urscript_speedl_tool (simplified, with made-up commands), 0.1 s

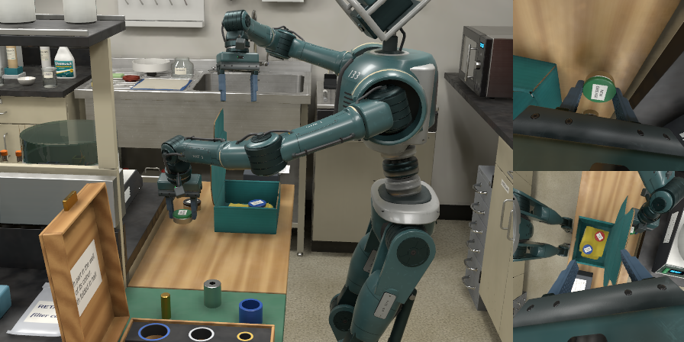R -47 411 1810, 3 95 -32, -94 -8 -33, 78. L -198 711 1691, 3 97 26, -99 0 11, 52. Base. Camera 760, 0 33 94, 100 -1 0

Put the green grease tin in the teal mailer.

right: speedl(in_tool([-0.045, 0.244, -0.079, -0.27, 0.43, 0.98]), a=5)
right: rq_move(74)
left: speedl(in_tool([0.000, 0.000, 0.000, 0.00, 0.00, 0.00]), a=5)
left: rq_move(162)
set_base([0.000, 0.000, 0.00])
